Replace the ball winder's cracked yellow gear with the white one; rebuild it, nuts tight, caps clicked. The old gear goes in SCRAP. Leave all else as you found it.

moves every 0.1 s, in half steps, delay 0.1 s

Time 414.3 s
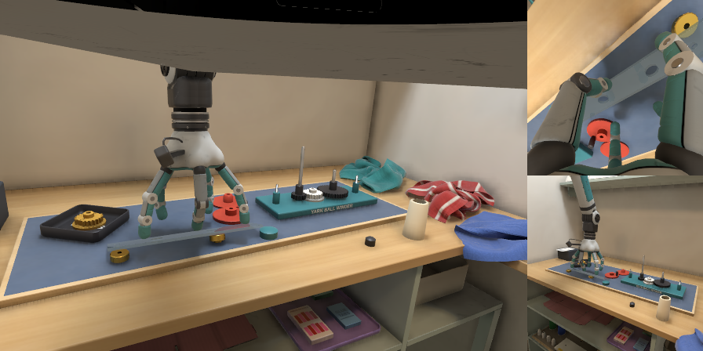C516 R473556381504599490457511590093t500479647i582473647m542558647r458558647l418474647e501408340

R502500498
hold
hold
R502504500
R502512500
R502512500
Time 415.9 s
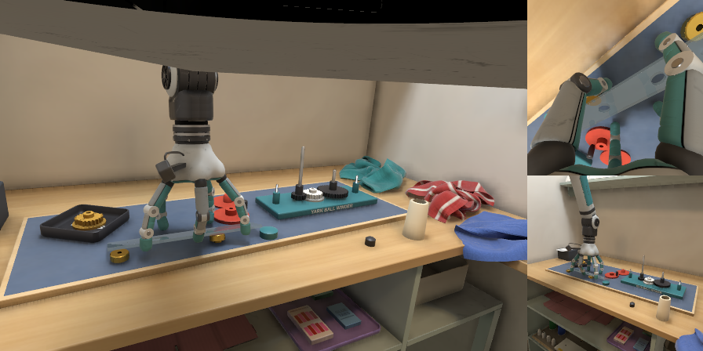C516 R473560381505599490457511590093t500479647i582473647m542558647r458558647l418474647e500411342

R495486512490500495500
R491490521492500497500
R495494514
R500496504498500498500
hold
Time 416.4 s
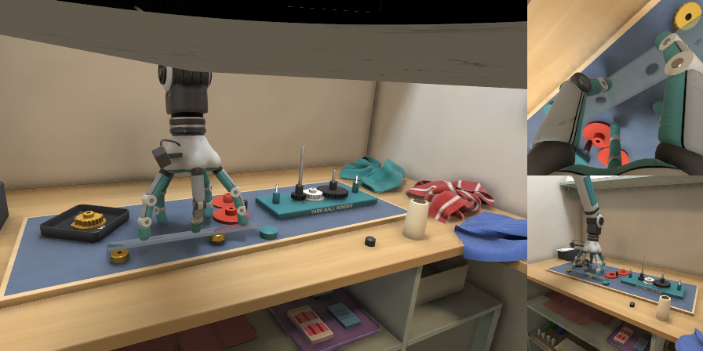C516 R472558384508598483458519589093t500479647i582473647m542558647r458558647l418474647e500414343

hold
Rm496494501r504494501
hold
Rm496494501r504494501
Rm496494500r504494500
Rm496494500r504494500
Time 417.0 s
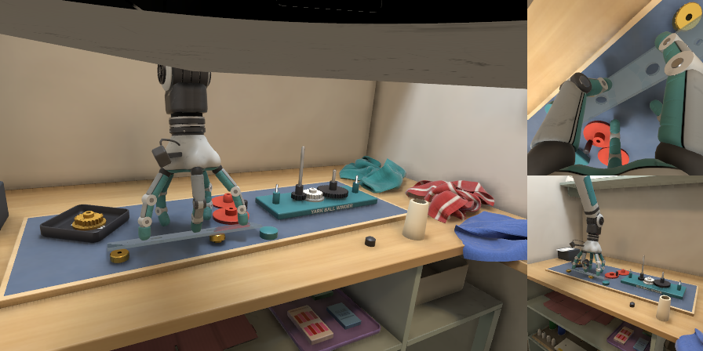C516 R472558384508598483458519589084t500479647i582473647m538553648r462552648l418474647e500414343

Rm496494500r504494500
Rm496494500r504494500
Rm496494500r504494500
Rr504495500
Rm497497499r503496499
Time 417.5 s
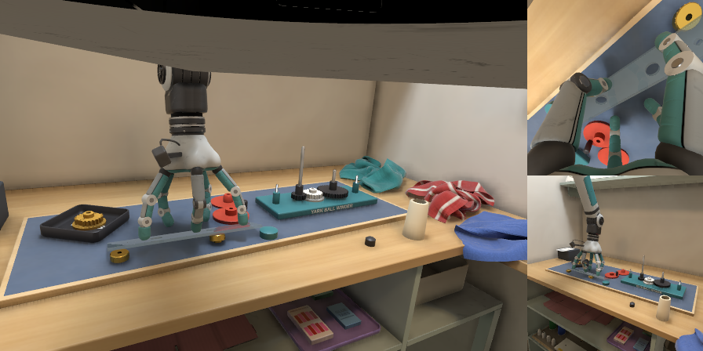C516 R472558384508598483458519589070t500479647i582473647m532544648r468544648l418474647e500414343

Rm498498499
Rm499498499
hold
R502500498m499499500
R502502498
R500504498
R500504498
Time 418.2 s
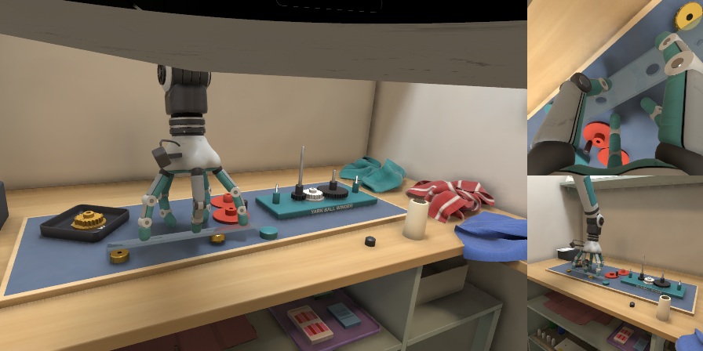C516 R472558384508598483458519589064t500479647i582473647m529540647r471540647l418474647e499414343

R502504498
R504504498
hold
hold
hold
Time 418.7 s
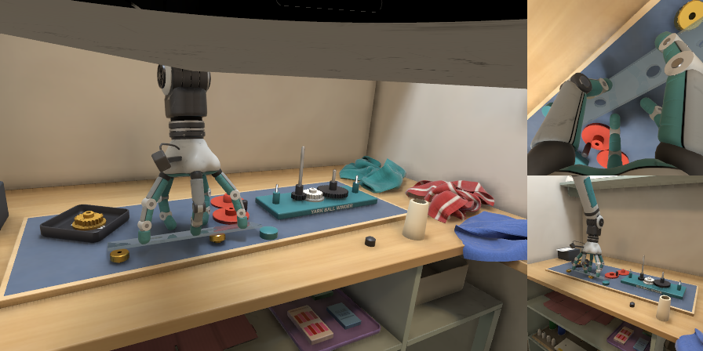C516 R472560384508598483458519589063t500480647i582473647m529540647r471540647l418474647e499415344

hold
R502500496
R502502494
R501502492
R503500490t500498501
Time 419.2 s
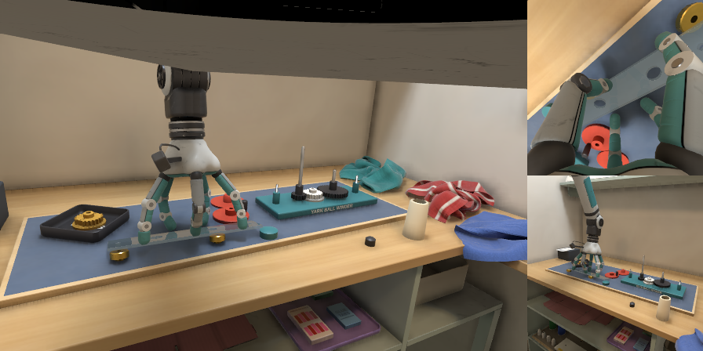C516 R472560383508598483458519589063t500480646i582473647m529540647r471540647l418474647e499416344

R503500486
R503500486t500496502m501500499
R503500488t500494503
Rt500493503m502499499r501499500
Rm502498500r502499500
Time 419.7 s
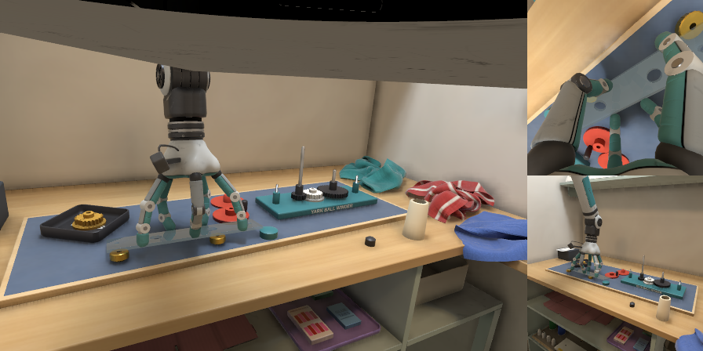C516 R472559381508598483458519589063t500480646i582473647m528540646r471540647l418474647e499414343

Rr502498500
Rt500503499m499500501r500499500
Rt500505498r499500500
R502488500
R502480500
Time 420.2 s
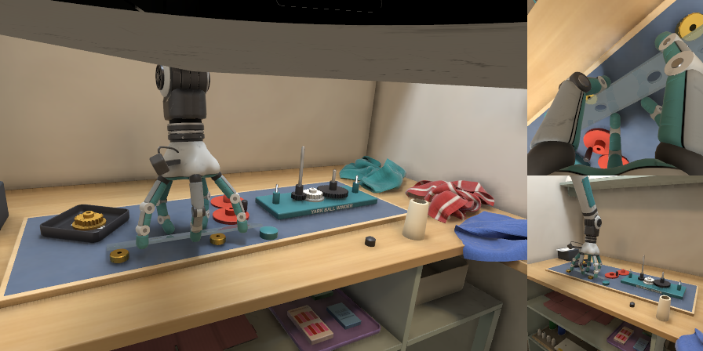C516 R472560381508598483458519589064t500477648i582473647m530539647r472539647l418474647e499414343

R501482508502500502500
R501490516504500502500
R501496514
hold
hold
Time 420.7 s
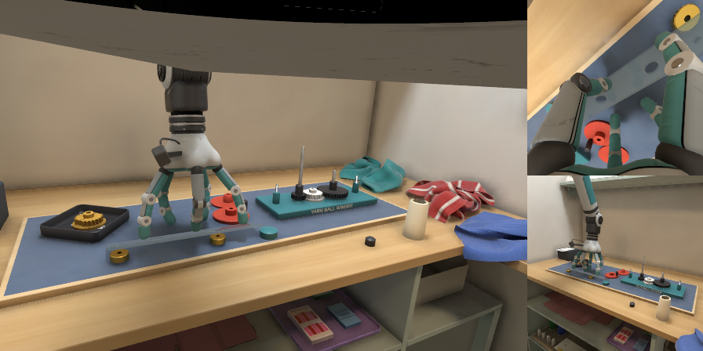C516 R472557384508598484458517589063t500479647i582473647m529539647r471539647l418474647e500413343

hold
Rm503505500r496505500
hold
Rm503505500r496505500
Rm503505500r497505500
Rm503504500
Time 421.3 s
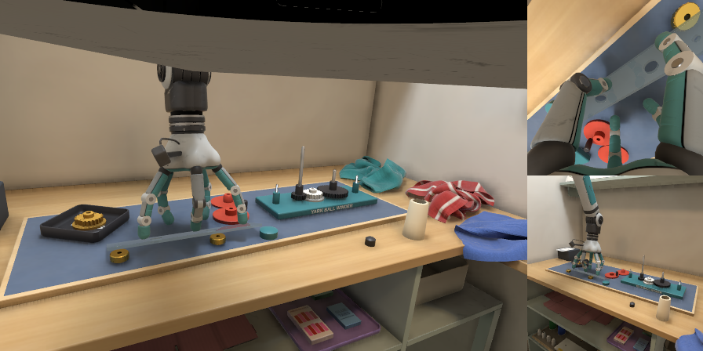C516 R472557384508598484458517589070t500479647i582473647m532544647r468544647l418474647e500413343

Rr498503500
hold
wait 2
R502500498502500502500
R504504496
R504506496502500502500
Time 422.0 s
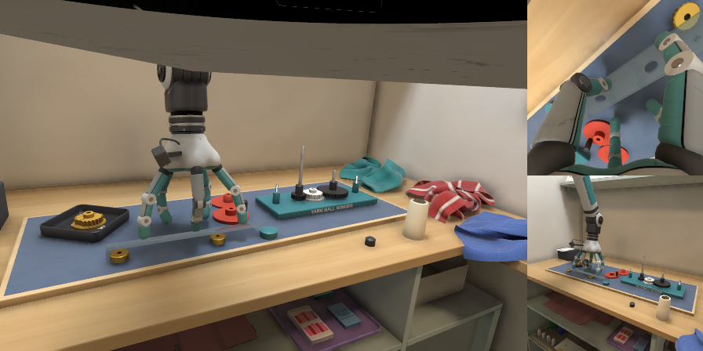C516 R472557384507599485458517589076t500479647i582473647m535547647r465548647l418474647e500413343

R504506494
R504504494
R506504494
R506502494
R504502494
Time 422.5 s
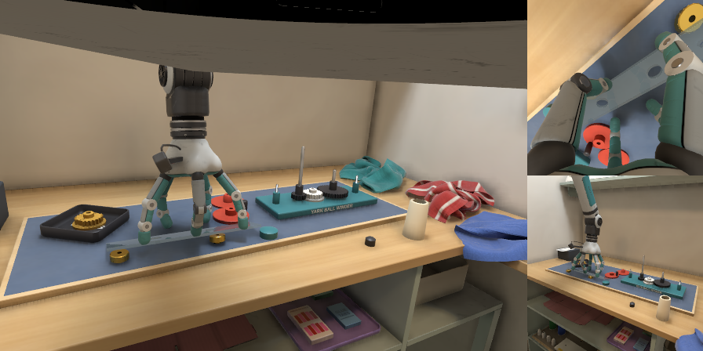C516 R472559383507599486458516589076t500479647i582473647m535547647r465548647l418474647e500413343

hold
hold
hold
hold
R504484494494498498500
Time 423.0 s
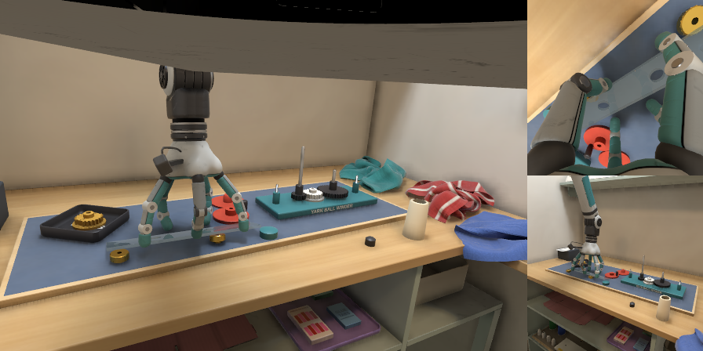C516 R472560382507599486458516589076t500479647i582473647m535547647r465548647l418474647e500413343

R507470488488498495500
R506468474486500493500
R506476464486500493500
R502484474490500495500
R501492490
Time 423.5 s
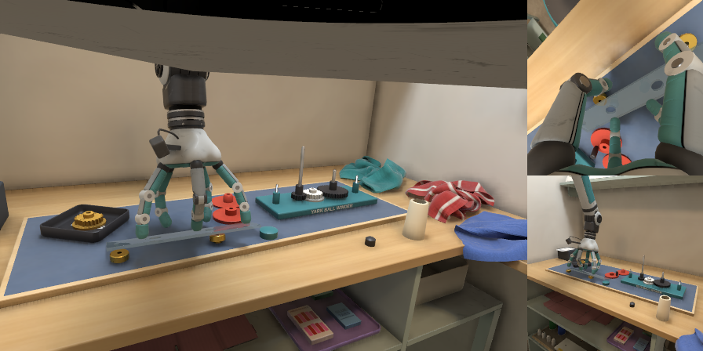C516 R473554376512596475458527587076t500479647i582473647m535547647r465548647l418474647e500411341

hold
hold
Rm504506500r496506500
hold
Rm504506500r496506500
Rm504506500r496506500
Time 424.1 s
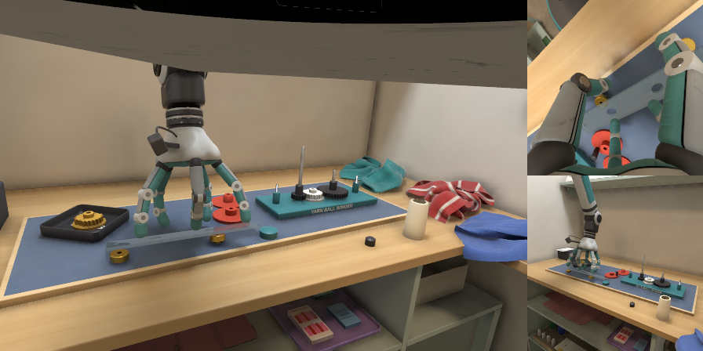C516 R473554376512596474459528587083t500479647i582473647m537551647r462552647l418474647e499411341

Rm504506499r496505499
Rm504505500r497504500
Rm503504500r497503500
hold
Rm502503500r498503500
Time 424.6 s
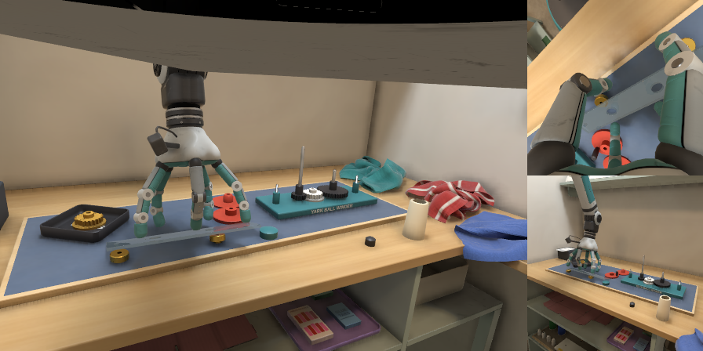C516 R473554376512596474459528587097t500479647i582473647m544561647r456560647l418474647e499411341

Rm502503500
Rm502503500r498503500
Rm502503500
R504498494r498502500
R506498474m502503500r499502500
R509498455r499502500
R506502466r499502500
R503506486r498502500
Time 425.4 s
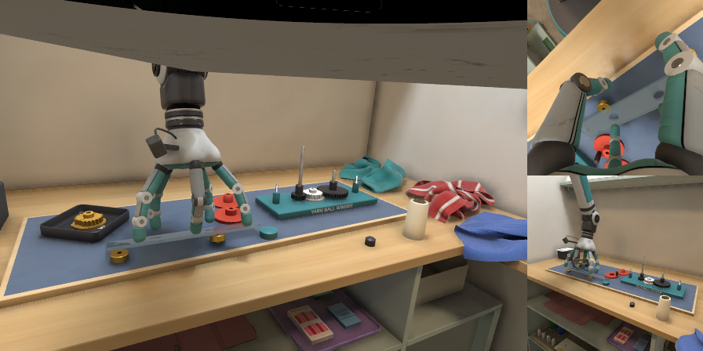C516 R474554371512596475459528587104t500479647i582473647m548566647r454564647l418474647e499409340

Rt500501500
hold
hold
Rt500500499
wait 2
R502504498
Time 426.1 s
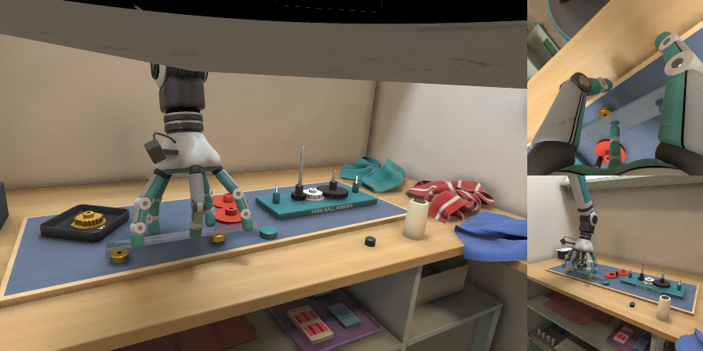C516 R474555370512596474459528587106t500480646i582473647m548566647r452566647l418474647e499409340

R502512496
R504512496
R504510496
R504508496
R504506494
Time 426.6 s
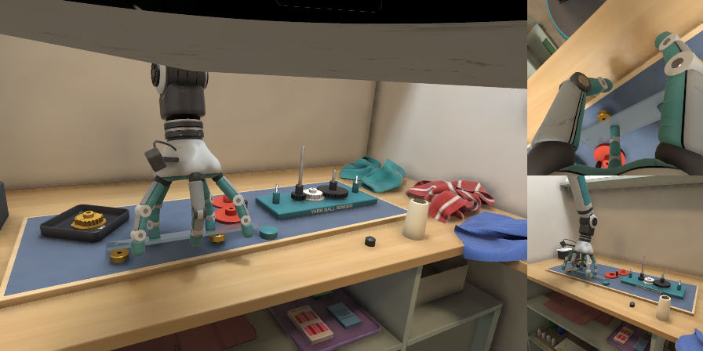C516 R475558369512596474459528587106t500480646i582473647m548566647r452566647l418474647e498411340

R502502496
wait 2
Rm500499499r502498500
hold
Rm501500499
Rr502498500
hold
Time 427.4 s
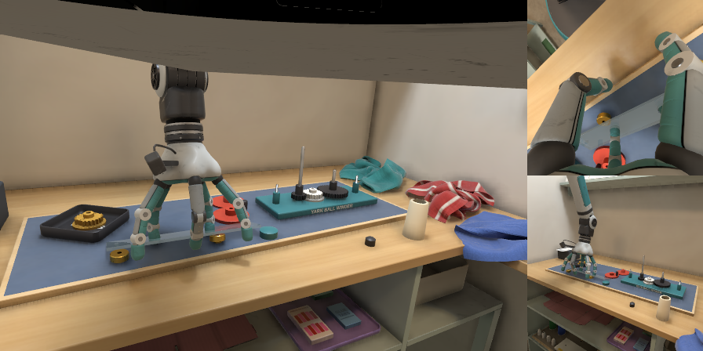C516 R475559369512596474459528587104t500480646i582473647m548565646r454564647l418474647e498411341

Rr502498500
Rr501498500
Rr501498500
Rr501498500
hold
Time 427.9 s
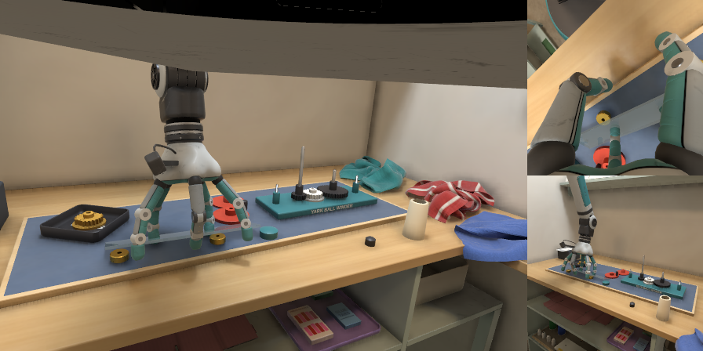C516 R475558369512596474459528587102t500480646i582473647m548565646r455561647l418474647e498411341

Rr501498500
Rr502498500
Rr502498500
R502494498r502498500
R502492498
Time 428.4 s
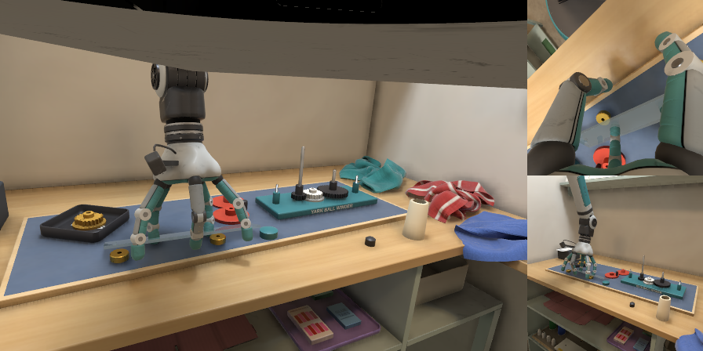C516 R475558369512596474459528587100t500480646i582473647m548565646r457560647l418474647e498411341

R504490498504500502500
R504490496510500505500
R504496494519500509500r499500500
R505502492527500512500
R505506492529500514500r499501500
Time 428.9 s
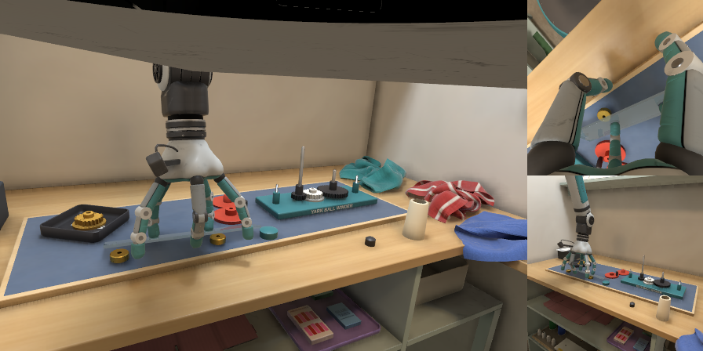C516 R475557369508598484458518589100t500480646i582473647m548566646r457559647l418474647e499407338

R505504492527500514500
R504502494519500509500
R502500498
hold
hold
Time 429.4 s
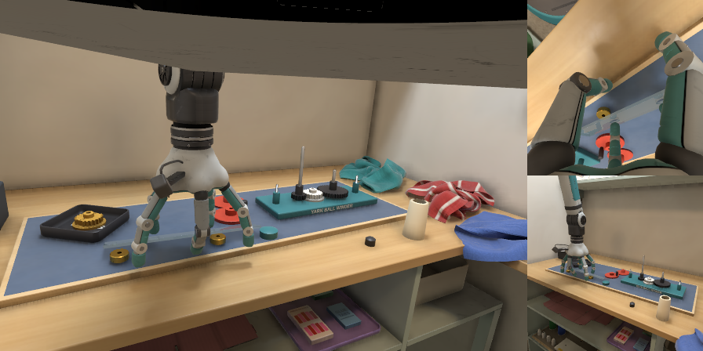C516 R475559368500600500457500590100t500480646i582473647m548566646r457559647l418474647e499402335

Rr499502500
Rm500501501
Rr499502500
Rr498502500
hold
Rr498502500
Rr499502500
Rr499502500
Rr499502500
Rr499502500
Rr499502500
hold
R502496498498502500500t500500501
R498490500488506495500
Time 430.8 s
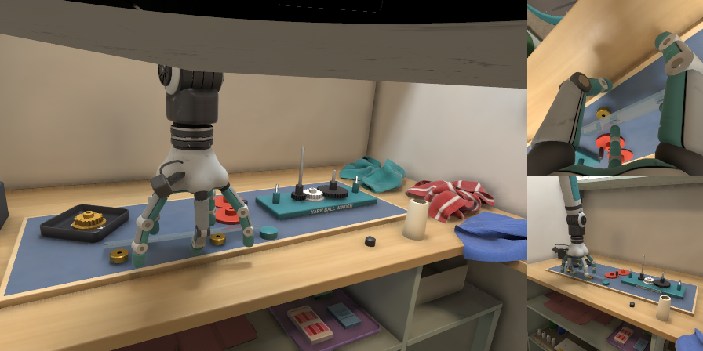C516 R475559368500600500457500590106t500480646i582473647m549567647r452566647l418474647e499402335

R494484502477508489500
R494482502473506488500
R496484504473502490500
R498486506473500490500
R498488506475500490500
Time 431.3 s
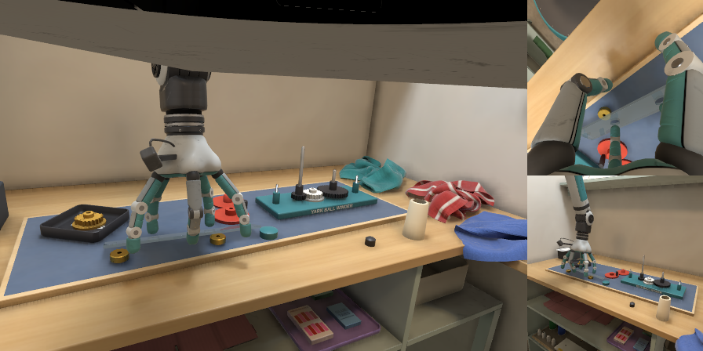C516 R474555368509597479462522590106t500480647i582473647m549567647r452566647l418474647e499406338

R498492502484500493500
R500496500
hold
hold
R504504496
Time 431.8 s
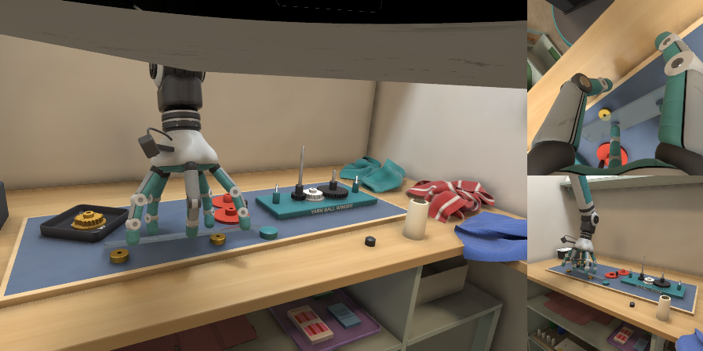C516 R473554369513594470463533587106t500480647i582473647m549567647r452566647l418474647e498410340

R506510494
R505510492
R504508494
R502506496
R502506496
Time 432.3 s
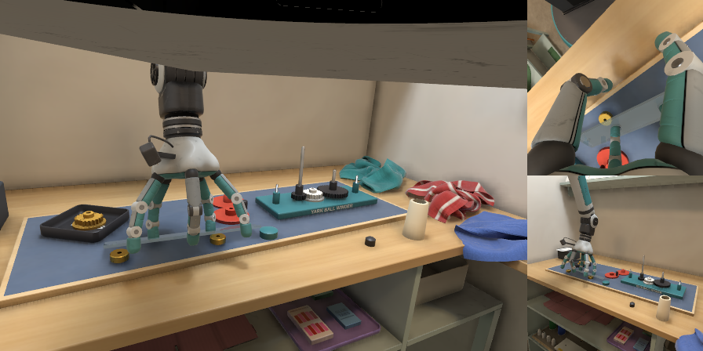C516 R474557368513594470463533587106t500480647i582473647m549567647r452566647l418474647e498411341

hold
hold
hold
Rm496494502r505493502
hold
Rm496495501r504494501
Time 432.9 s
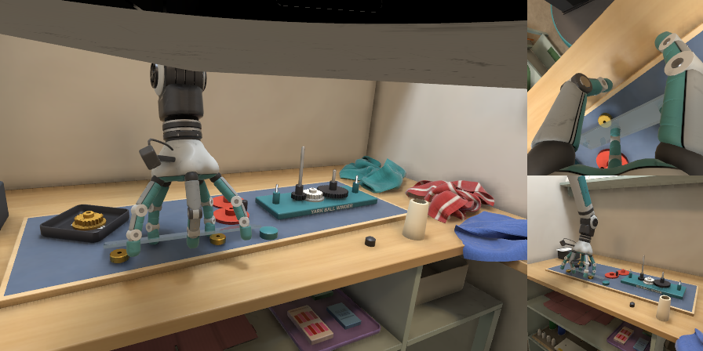C516 R474557368513594470463533587102t500480647i582473647m547564648r454563648l418474647e498412341

Rm497497501r503495501
Rm496498500r503496500
Rm496498500r504496500
Rm496499500
Rr504499500
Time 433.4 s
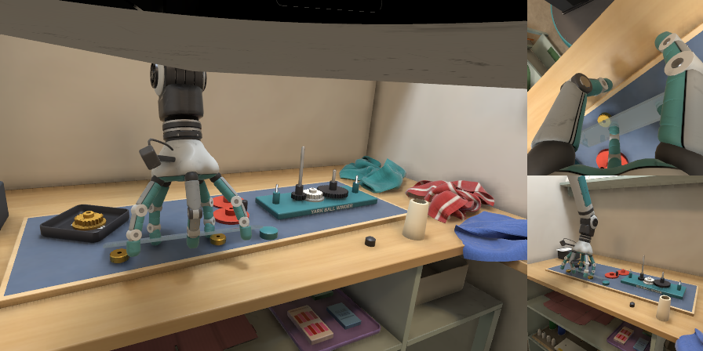C516 R474557368513594470463533587095t500480647i582473647m545560648r456557648l418474647e498412341

hold
Rr504501501
hold
hold
R502496498
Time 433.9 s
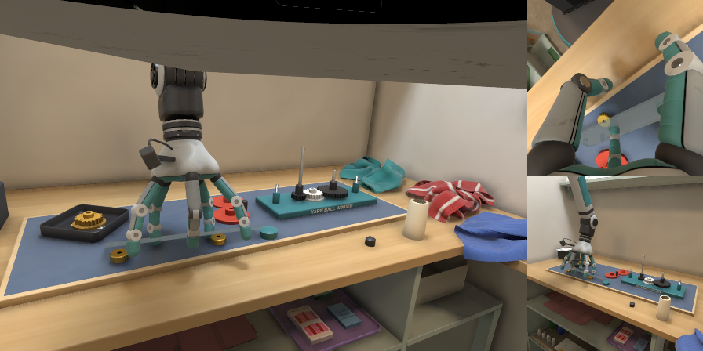C516 R474557368513594470463533587096t500480647i582473647m545560648r456559648l418474647e498412341

R502494498502500500500
R504492496506500504500
R504492496512500505500
R505498492523500509500
R505504490531500512500
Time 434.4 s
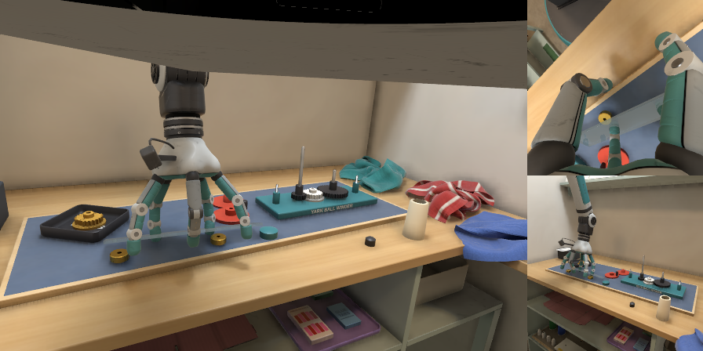C516 R474556368510597476463526589096t500480647i582473647m545560648r456559648l418474647e498409340

R505506490535500514500
R505506492533500514500
R504504494521500511500
hold
hold
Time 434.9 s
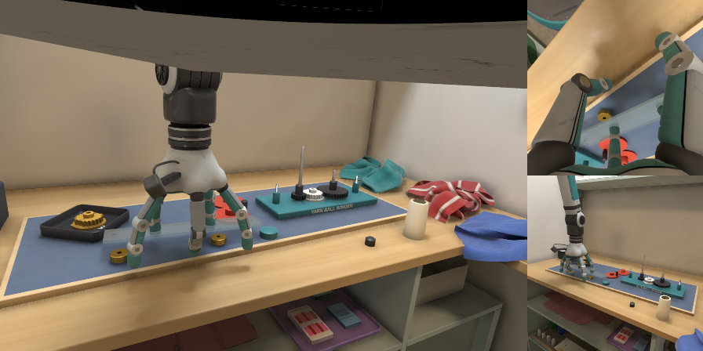C516 R475559366500600500461500592096t500480647i582473647m545560648r456559648l418474647e499402335

hold
R501498490502496500500
R499498482504494502500
R496500474506492504500
R496502468508492503500
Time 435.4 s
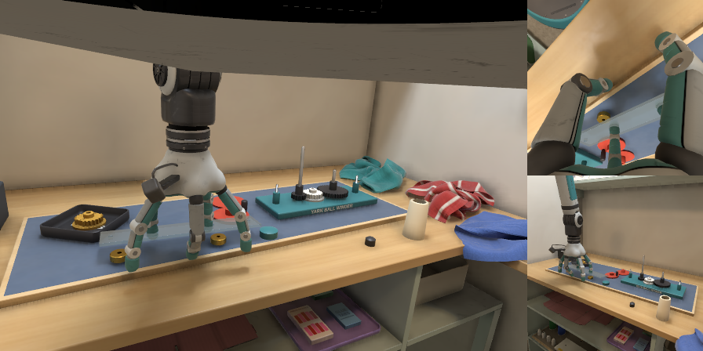C516 R474559364499600502459498591096t500480647i582473647m545560648r456559648l418474647e498401334

R498504468506492502500
R498504472504494502500
R499508482
R499510490502498502500
R502508498
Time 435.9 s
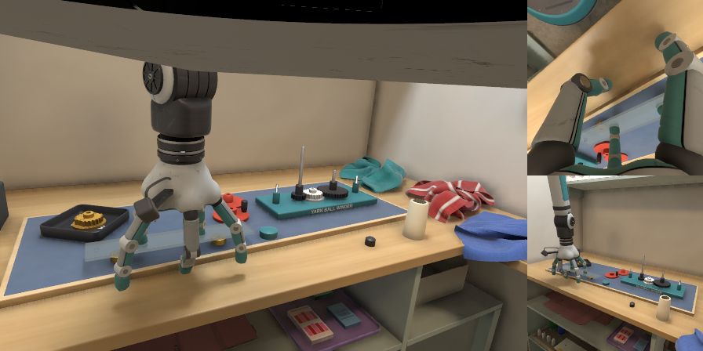C516 R473561358497600506454493589096t500480647i582473647m545560648r456559648l418474647e495401331

R502506500
hold
R502500498
hold
hold
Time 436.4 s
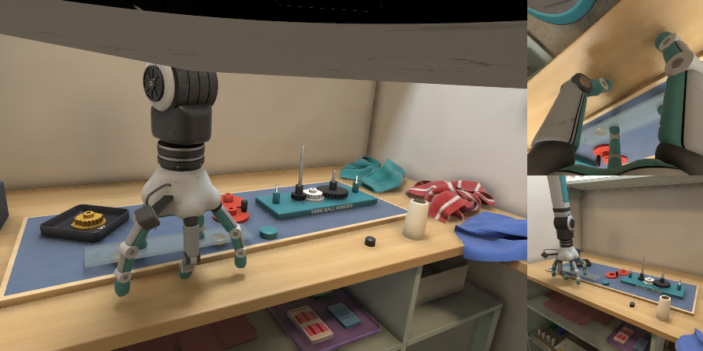C516 R473562358497600506454493588096t500480647i582473647m545560648r456559648l418474647e495402331

Rt500493499i499500499m502503500r498503500l501500499
hold
Rt500495500l502500500
Ri497501500m502503500r498503500l503501500
Ri496501500m502503499r497504499l504501500
Ri496501500l503501500
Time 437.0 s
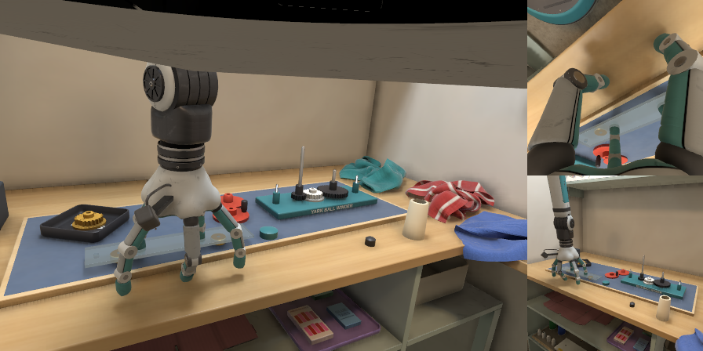C516 R473562358497600506454493588107t500473647i579474646m548564648r453563649l421474646e494402331

Ri498501500m500501499l502501500
Rr500502499
Rr500501499
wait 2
R502496498
R502492498
R502488498
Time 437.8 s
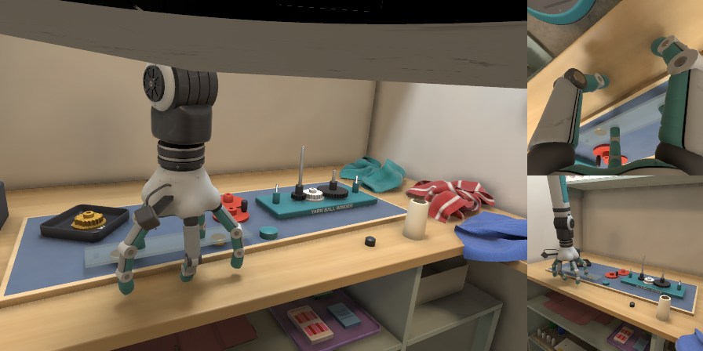C516 R473562358497600506454493588110t500473647i576475646m548566647r452565647l424475646e495402331

R502486500
R502480500496500498500
R502476500494502496500
R502482498
R502492498498500500500
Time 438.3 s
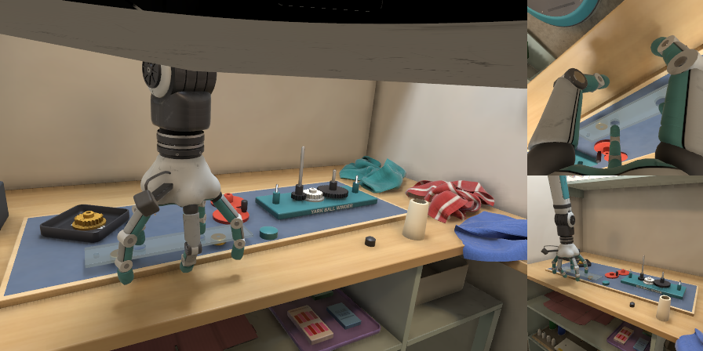C516 R473558358498600504454496589110t500473647i576475646m548566647r452566647l424475646e496399330

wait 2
Rm498497500r502497500
hold
Rm498497500r502497500
Rm498498500r502497500
Rm498498500r502497500
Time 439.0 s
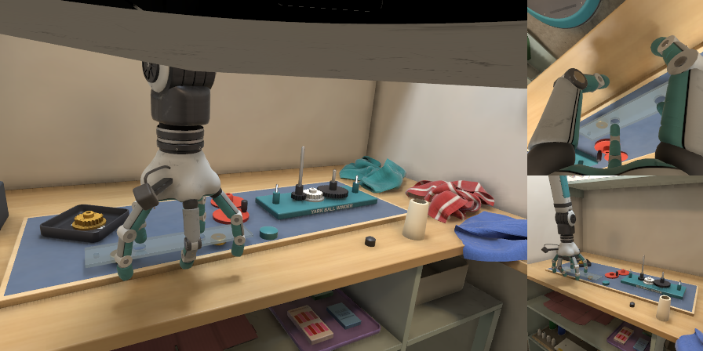C516 R473557358498600503454496589103t500473647i576475646m545562647r455561647l424475646e496399330

Rm498498500r502497500
Rm498497500r502497500
Rr502498500
Rm498498500
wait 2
R500484502
R499472508500500498500
R494472532498500498500
R489482555496500498500
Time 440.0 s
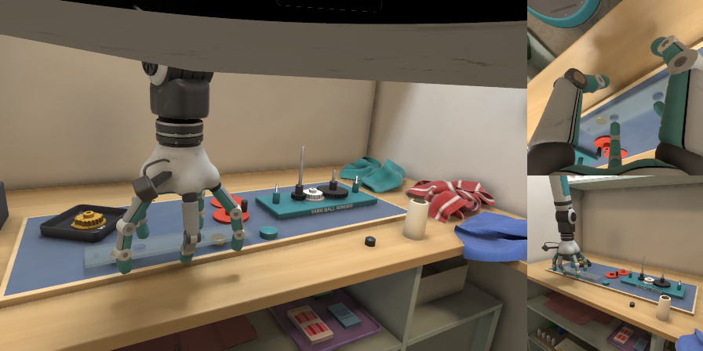C516 R473555359499600503454497589098t500473647i576475646m542558647r458558647l424475646e497397329

R489492555496500498500
R493498543
R497500520498500500500
hold
hold
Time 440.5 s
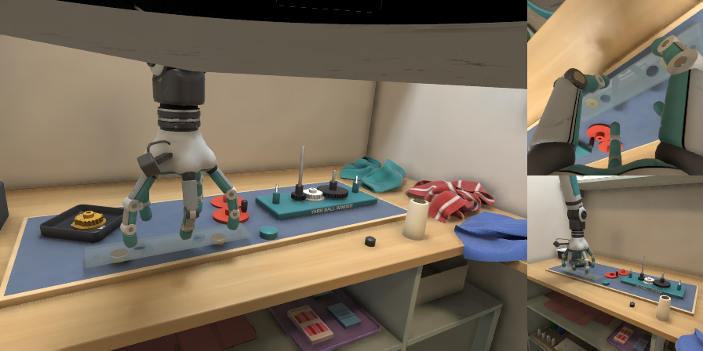C516 R470553370500600500454500589098t500473647i576475646m542558647r458558647l424475646e499400333

R502514498
R502530500
R502538500
R502534498
R502520498
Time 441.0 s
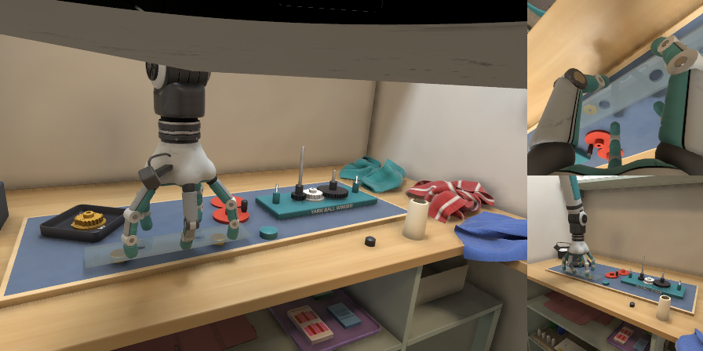C516 R470558371500600500454500589098t500473647i576475646m542558647r458558647l424475646e497404335

R502506498
hold
hold
Rt500504501m496494500r505494500
Rm495492501r506492501
Rt500505501m495492500r505492500
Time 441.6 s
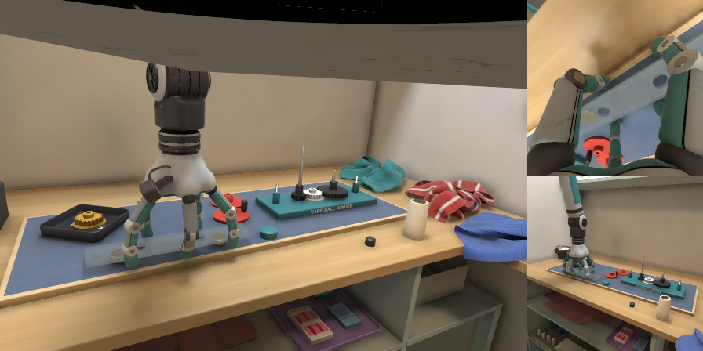C516 R470561371500600500454500589095t500474647i576475646m541557647r459557647l424475646e497406336

Rt500505501m495492500r505492500
Rt500505501m495493500r505493500
Rt500505500m495494499r505494499
Rt500506500m494493499r506493499
Rm494493499r506493499
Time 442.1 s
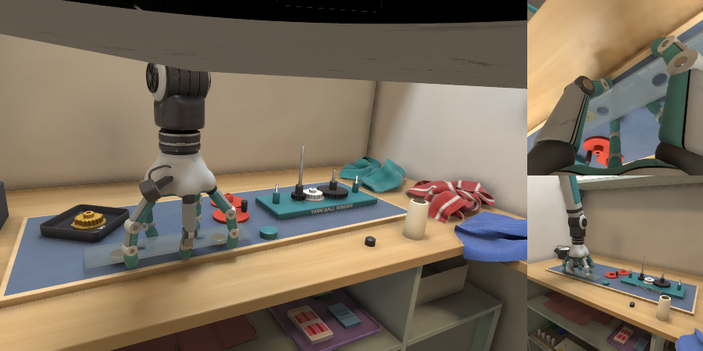C516 R470561371500600500454500589075t500480650i576475646m534547647r466547647l424475646e497406336

Rt500507499m495492499r505492499
Rt500508498m496492499r504492499
Rt500511497m496492499r503491499
Rt500514494m497492499r502491499
hold
